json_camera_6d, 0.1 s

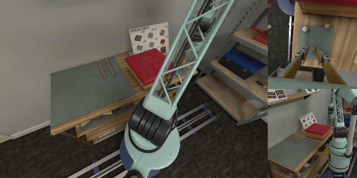R 467 -238 953, -1 58 81, -44 -73 52, 40. Base. Head -58 54. Camera 687, 0 -59 -81
{"arm": {"position": [0.467, -0.238, 0.953], "rotation": [-0.900, 0.351, -0.259, -0.437, -0.731, 0.524], "gripper": 0.040}, "base": [0.000, 0.000, 0.000], "head": [-1.012, 0.944]}

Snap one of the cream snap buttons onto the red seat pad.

{"arm": {"position": [0.467, -0.236, 0.954], "rotation": [-0.900, 0.351, -0.259, -0.437, -0.731, 0.524], "gripper": 0.040}, "base": [0.000, 0.000, 0.000], "head": [-1.011, 0.944]}
